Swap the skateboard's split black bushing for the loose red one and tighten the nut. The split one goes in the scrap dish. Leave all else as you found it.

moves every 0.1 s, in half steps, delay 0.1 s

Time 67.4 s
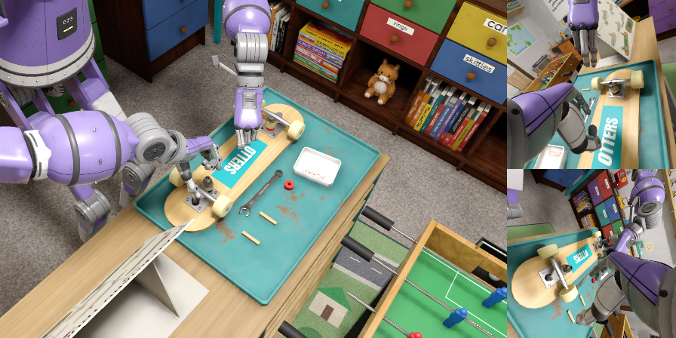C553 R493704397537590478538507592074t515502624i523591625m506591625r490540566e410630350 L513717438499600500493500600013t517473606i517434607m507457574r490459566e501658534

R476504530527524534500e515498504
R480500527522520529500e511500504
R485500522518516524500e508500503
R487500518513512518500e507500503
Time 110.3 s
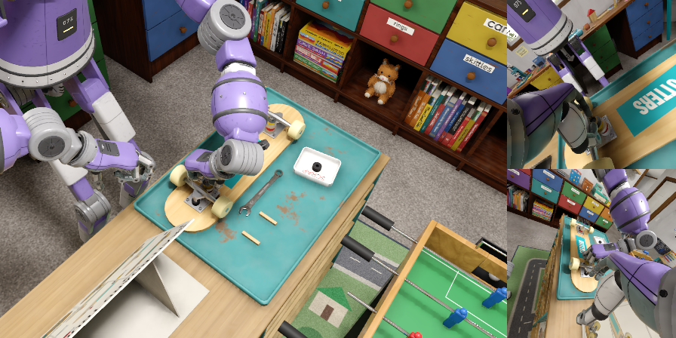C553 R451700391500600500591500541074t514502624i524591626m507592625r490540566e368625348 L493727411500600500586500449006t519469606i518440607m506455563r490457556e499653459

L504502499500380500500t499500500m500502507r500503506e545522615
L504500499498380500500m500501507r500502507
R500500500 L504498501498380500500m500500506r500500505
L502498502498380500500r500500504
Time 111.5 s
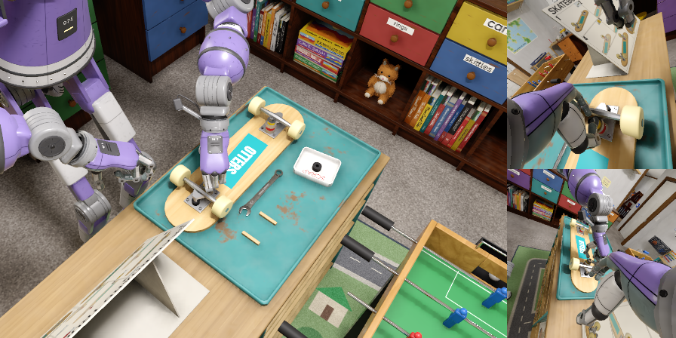C553 R451700391500600500591501541074t514502624i524591626m507592625r490540566e368625348 L495728412499600501477499597008t518469606i518437607m507456574r490460566e501669510

L500498500499380496500
L498498502499378496500
L498498502501380496500e406548415
L496498501502376498500
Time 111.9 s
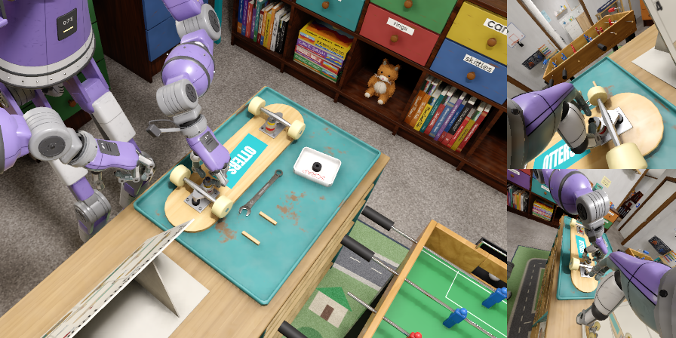C553 R451700391500600500591501541074t514502624i524591626m507592625r490540566e368625348 L495728413499600499412499548008t518469606i518437607m507456574r490460566e482685503

L496498501502390498500
L494500501502432498500
L496498501504474497500
hold
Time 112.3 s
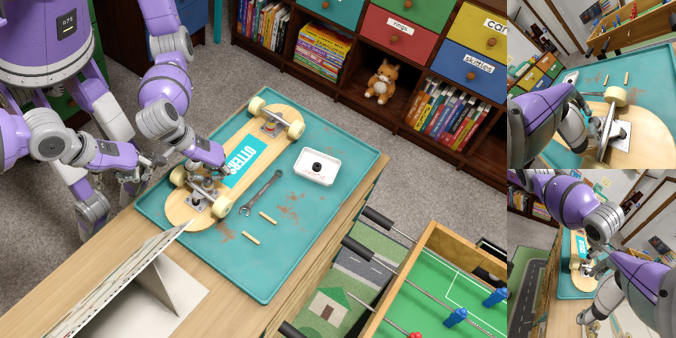C553 R451701391500600500591501541074t514502624i524591626m507592625r490540566e368625348 L494728413499600499401499488008t518469606i518437607m507456574r490460566e467689486

L500500500
Lt499497500i500503500
Lt500495500i501505500
L500500500500502500500
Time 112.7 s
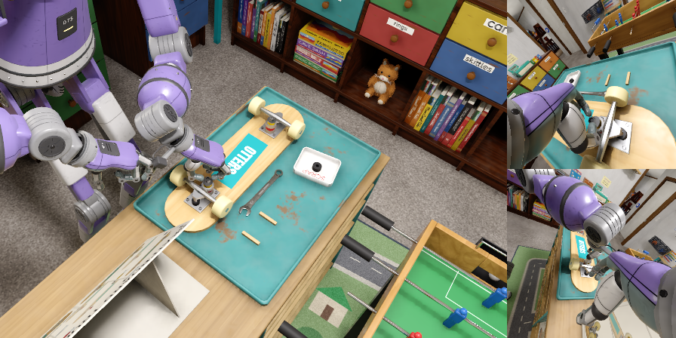C553 R451700391500600500591501541074t514502624i524591626m507592625r490540566e368625348 L494728413500600500401500488006t517468606i518439608m507456574r490460566e466689485

L500500500500508500500t500497500i500505500
L500500500500518500500i500499500e517498518
L500500500500534500500t500501499i500502499m500500499
L502500500498554500500t500499498i501505497m500500497r500499498
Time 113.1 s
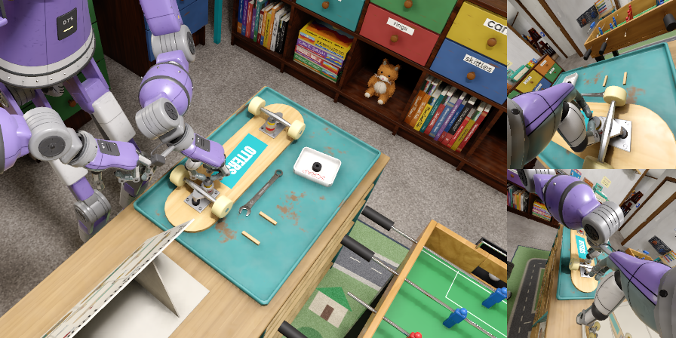C553 R451700391500600500591501541074t514502624i524591626m507592625r490540566e368625348 L494727413500600500400500496001t518464606i518440608m507456574r490460566e468689486

L502500500500582500500t501496497i502508496r500500497e559486572
L502500498500604500500i501506497m500500497
L502502498500616500500t501494497i501507497m500500497r500500497
L501502496498618502500m500500497r500500497e591440571
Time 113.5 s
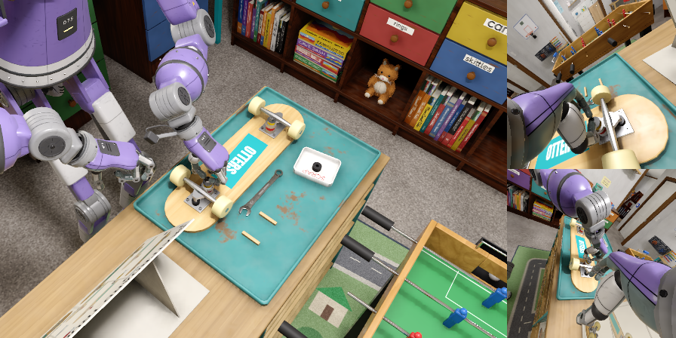C553 R451700391500600500591501541074t514502624i524591626m507592625r490540566e368625348 L495727413500600501416500555002t518466606i519442607m507456571r490460563e479686499

L500500498498618502500t500492497i501508497m500500497
L500502498500616502500m500500497r500500497
L500502498500608502500t501492496m500500497
L500502498500604502500
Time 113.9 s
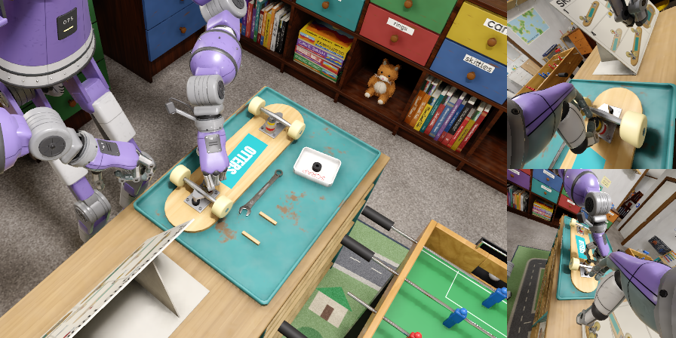C553 R451700391500600500591501541074t514502624i524591626m507592625r490540566e368625348 L494727412501600501484499599002t517466606i518442608m507456567r490460559e497673510

L500502498500596502500m500500497r500499498
L501502496500594502500e545446447
L501502496500596500500
L499502496500602500500m500499499r500499499
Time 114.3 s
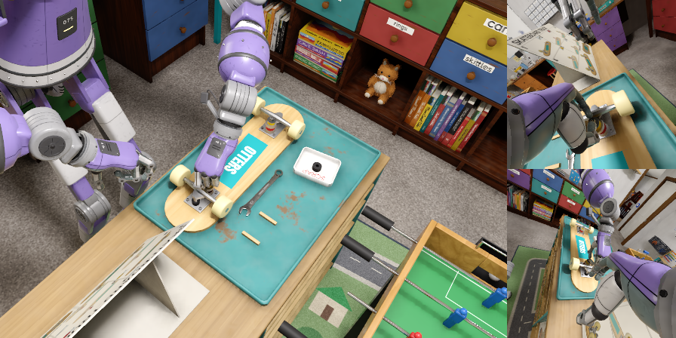C553 R451701391499600500591501541074t514502624i524591626m507592625r490540566e368625348 L494727412500600501549499587002t518466606i518442608m507456564r490459557e509660503

L497502496500612502500
L497502496500616502500
L497502496500618502500r499499499
L495502497500620500500e467478373
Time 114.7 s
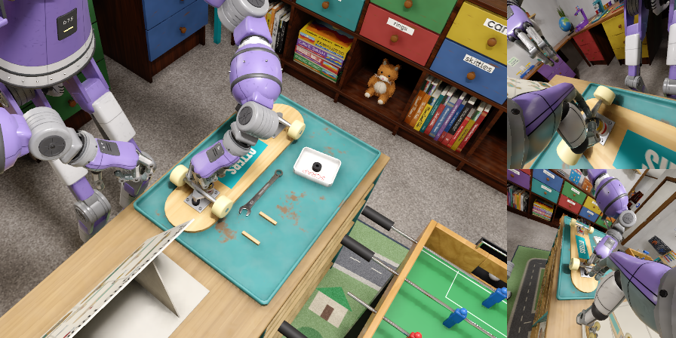C553 R451700391500600500591501541074t514502624i524591626m507592625r490540566e368625348 L494728412500600500596500527002t519466606i518443608m507455563r490458556e509657486

L495502497502618500500
L496502499502622500500
L496500499502622500500
L496500499502618498500e459480429
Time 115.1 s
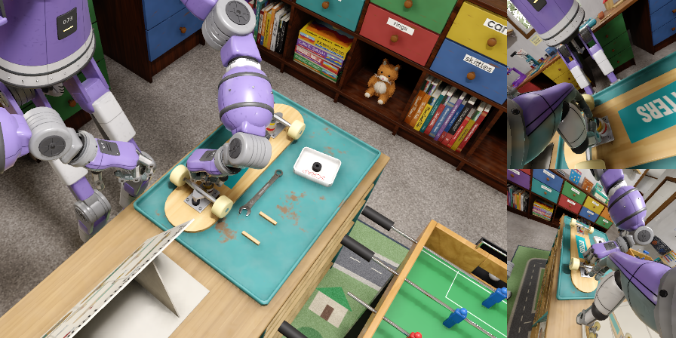C553 R451701391499600500591501541074t514502624i524591626m507592625r490540566e368625348 L494728412499600499585500447002t519466606i518443608m507455563r489457556e501653463

L496500499502610498500
L496500499502568500500
hold
hold
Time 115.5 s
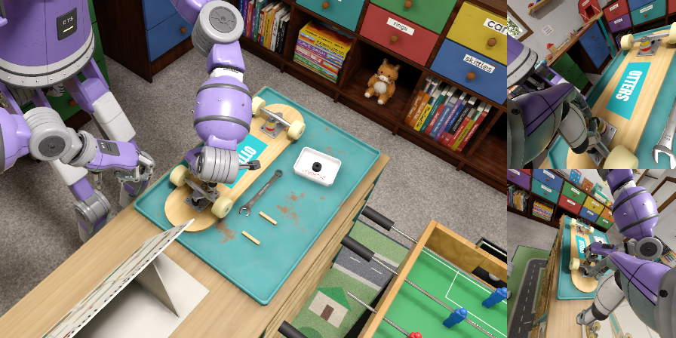C553 R451700391500600500591501541074t514502624i524591626m507592625r490540566e368625348 L493728412499600500538500408002t519466606i518443608m507455563r489457556e496650453

Li501506497
L497500496500496498500t499496498i500503498
L497500496500490500500t500501500i500500501
L497500496500472500500i500499500
L497500496500448500500t500502500i500498500
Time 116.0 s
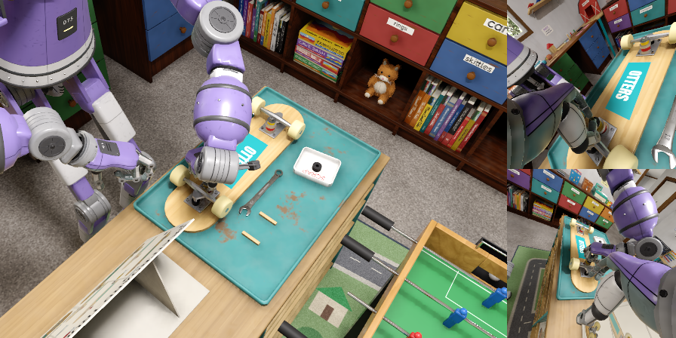C553 R451700391500600500591501541074t514502624i524591626m507592625r490540566e368625348 L493728412500600500541500409002t519466606i518442608m507455563r489457556e495650453

L500502498500418500500t500503500i500497499
L502502498500396500500t500503500i499496500m500500502r500501502e536512555
L504500499500384500500t499501500m500501505r500501505
L504498499500380500500m500500506r501503506
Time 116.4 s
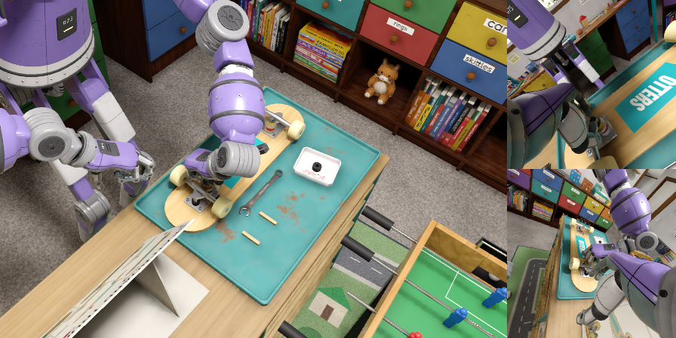C553 R451701391500600500591500541074t514502624i524591626m507592625r490540566e368625348 L493728411500600500581500441007t519469606i518439607m507455563r489457556e499653459

L504500499500382500500i500499500m500500506r501502506
L504500499500380500500t499500500m499500506r500501505e533518616
L504500499498382500500r500500504
L504498501496380501500
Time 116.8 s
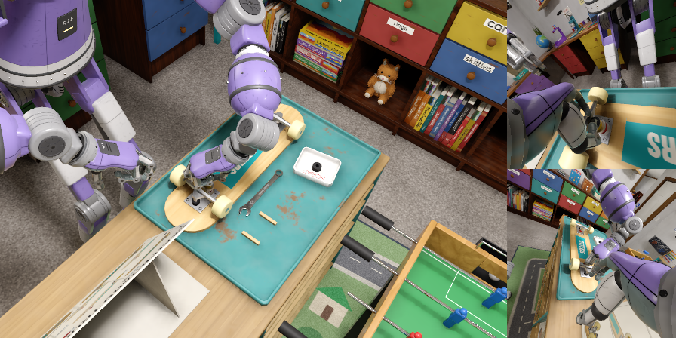C553 R451700391500600500591500541074t514502624i524591626m507592625r490540566e368625348 L494728411501600501598499521007t518469606i518437608m507456571r490460563e508657480

L503500504496388501500m500500502e511504601
L498498502496394503500e493518586
L498500502498398502500e474538573
L498500502498404500500
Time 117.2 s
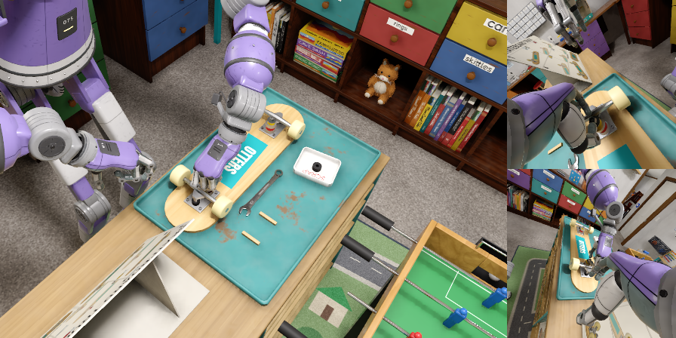C553 R451700391500600500591500541074t514502624i524591626m507592625r490540566e368625348 L495728412500600501553499585007t518469606i518437608m506456574r490460566e510659501

L500500502498402498500
L498498500498392498500
L500500500500386498500
L500498500499382496500
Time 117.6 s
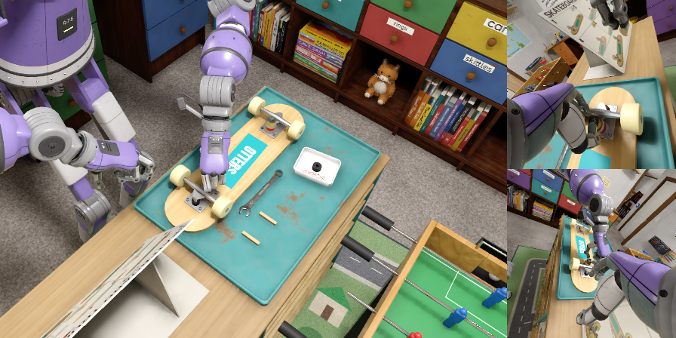C553 R451700391500600500591501541074t514502624i524591626m507592625r490540566e368625348 L495728412499600501485499599007t518469606i518437608m506456574r490460566e500670510

L500498502499378496500
L498498502499380496500
L496500503502378498500e406548413
L496500501502380498500
